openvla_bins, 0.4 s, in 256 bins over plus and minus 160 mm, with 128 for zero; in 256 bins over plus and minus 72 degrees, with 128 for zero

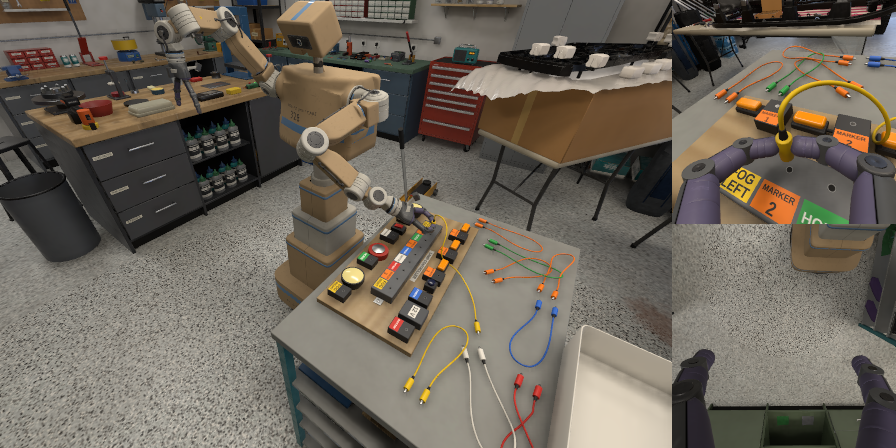R -557 -445 1131, -2 81 59, 77 39 -51, 126, tips 0 -74 146, 0 74 147. L 345 3 1046, 91 37 16, -14 66 -74, 8, tips 0 13 130, 0 -11 131. Base. Camera 1551, 0 -80 -60

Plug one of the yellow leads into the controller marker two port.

128 128 128 128 128 128 255 128 128 128 128 128 128 127 130 131 128 128 128 0 128 128 128 128 128 128 128 128 128
